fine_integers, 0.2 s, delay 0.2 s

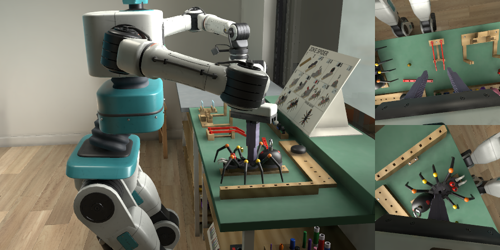R 402 -108 50, 1 0 -100, -78 63 -1, 0. L 410 192 136, 0 0 -100, -2 100 0, 64. Base. Camera 161 -1146 497, 4 95 -31, 100 -5 -2
40152,-10796,5016,-13493,28300,-61,0,40954,19200,13617,-299,31414,34,6370,0,0,0

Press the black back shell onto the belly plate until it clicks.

40354,-10523,9706,-13170,28548,-64,1500,40946,19202,13600,-300,31415,34,6370,-9,-10,-3
